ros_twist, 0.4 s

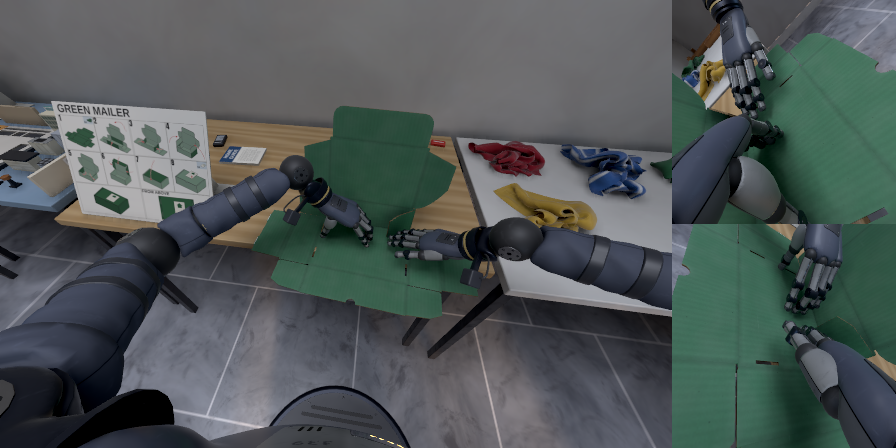R 462 -158 785, 0 -1 -100, 59 81 0, 30, tips 56 104 74, 27 143 97, 5 153 102, -18 145 97, -39 121 88. L 519 43 794, 6 -4 -100, 9 100 -4, 96, tips 14 13 123, 21 -106 124, 4 -106 125, -12 -107 121, -28 -104 102. Base. Head 8 49. Camera 124 11 1301, 65 9 -75, 14 -99 0

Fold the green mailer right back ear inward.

right_twist: {linear: {x: 0.048, y: 0.128, z: 0.001}, angular: {x: -0.01, y: -0.01, z: -0.53}}
right_gripper: {position: 0.029}
right_thumb: {thumb_x: 0.000, thumb_y: 0.000, thumb_z: 0.000}
right_index: {index_x: 0.000, index_y: 0.000, index_z: 0.000}
right_middle: {middle_x: 0.000, middle_y: 0.000, middle_z: 0.000}
right_ring: {ring_x: 0.000, ring_y: 0.000, ring_z: 0.000}
right_little: {little_x: 0.000, little_y: 0.000, little_z: 0.000}
left_twist: {linear: {x: 0.000, y: 0.000, z: 0.000}, angular: {x: 0.00, y: 0.00, z: 0.00}}
left_gripper: {position: 0.089}
left_thumb: {thumb_x: 0.000, thumb_y: -0.003, thumb_z: 0.000}
left_index: {index_x: 0.000, index_y: 0.000, index_z: 0.000}
left_middle: {middle_x: 0.000, middle_y: 0.000, middle_z: 0.000}
left_ring: {ring_x: 0.000, ring_y: 0.000, ring_z: 0.000}
left_little: {little_x: 0.000, little_y: 0.000, little_z: 0.000}
cmd_vel: {linear: {x: 0.000, y: 0.000}, angular: {z: 0.000}}
head: {pan: 0.00, tilt: 0.00}
